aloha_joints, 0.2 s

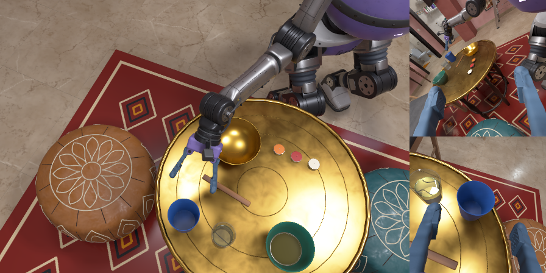R joints 11 19 63 74 -161 53 -30, 367 -775 668, 54 -49 -68, -66 -75 2, 100. L joints 25 23 -30 77 107 -91 69, 425 89 762, -36 -90 -24, -83 43 -35, 100. Torso joints 160. Camera 642 -883 1572, -39 18 -90, 35 94 4
[0.444, 0.406, -0.517, 1.348, 1.875, -1.593, 1.210, 1.00, 0.190, 0.326, 1.102, 1.299, -2.807, 0.922, -0.522, 1.00, 0.160]

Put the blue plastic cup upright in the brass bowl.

[0.444, 0.406, -0.517, 1.347, 1.876, -1.594, 1.209, 1.00, 0.177, 0.414, 1.009, 1.153, -2.750, 0.861, -0.475, 1.00, 0.160]
